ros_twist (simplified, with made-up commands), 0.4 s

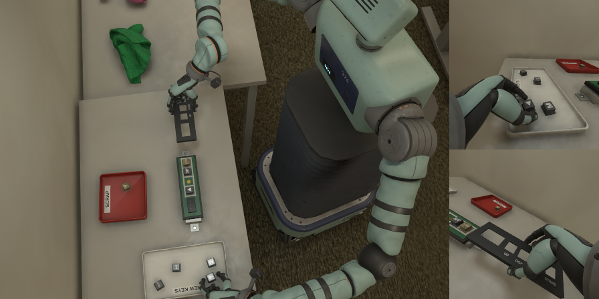R 492 -145 81, 9 37 -93, 97 -25 0, 33, tips 13 9 105, 13 71 105, 5 38 53. L 593 314 17, 1 -74 -67, -100 -2 0, 18, tips 12 -18 105, 13 -61 105, 5 -37 62. Camera 627 492 1239, -15 -38 -91, -92 39 0

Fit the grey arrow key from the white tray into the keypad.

right_twist: {linear: {x: 0.000, y: 0.000, z: 0.000}, angular: {x: 0.00, y: 0.00, z: 0.00}}
right_gripper: {position: 0.018}
right_thumb: {thumb_x: 0.000, thumb_y: 0.000, thumb_z: 0.000}
right_index: {index_x: 0.000, index_y: 0.000, index_z: 0.000}
right_middle: {middle_x: 0.000, middle_y: 0.000, middle_z: 0.000}
left_twist: {linear: {x: 0.000, y: 0.000, z: 0.000}, angular: {x: 0.00, y: 0.00, z: 0.00}}
left_gripper: {position: 0.011}
left_thumb: {thumb_x: 0.000, thumb_y: -0.013, thumb_z: 0.000}
left_index: {index_x: 0.000, index_y: 0.012, index_z: 0.000}
left_middle: {middle_x: 0.000, middle_y: 0.000, middle_z: 0.000}
